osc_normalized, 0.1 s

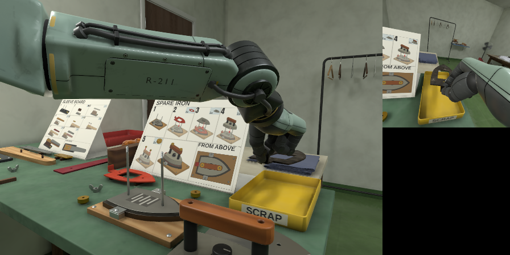R 706 -362 983, 44 25 -86, 80 -54 25, 0, tips 19 52 147, 22 67 150, 8 54 76, -13 51 67. Base. Camera 165 -450 1108, 89 44 -12, 44 -90 0

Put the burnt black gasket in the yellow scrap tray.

[0.005, 0.000, -0.013, -0.001, 0.007, 0.010, 1.00, 0.000, 0.000, 0.000, 0.000, 0.000, 0.000, 0.000, 0.000, 0.000, 0.000, 0.000, 0.000, 0.000, 0.000, 0.000]
